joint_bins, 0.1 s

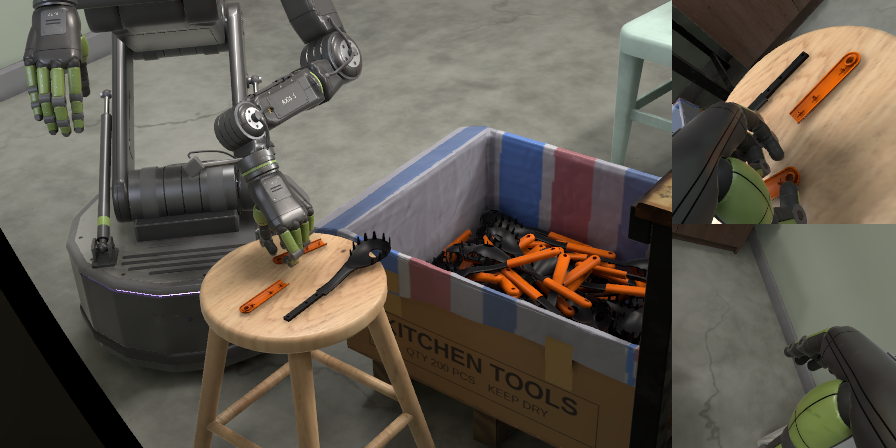R joints 107 26 -102 98 -112 73 -102, 545 -58 768, 0 -1 -100, 100 0 0, 96, tips 15 -12 123, 21 106 124, 4 106 125, -13 107 122, -28 104 102. L joints 22 20 -38 89 -5 -81 69, 511 198 455, 0 0 -100, -85 -53 0, 12, tips 18 -28 107, 18 -66 108, 6 -43 74, -10 -40 66, -22 -39 59. Torso joints 156. Camera 1905 240 1379, -85 3 -53, 8 99 -7

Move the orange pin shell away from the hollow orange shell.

128 128 128 128 128 128 128 255 128 128 128 128 128 128 128 128 128 128 128 128 128 128 128 128 128 128 128 128 129 128 31 128 128 128 128 128 128 128 128 128 128 128 128 128 128 128 128
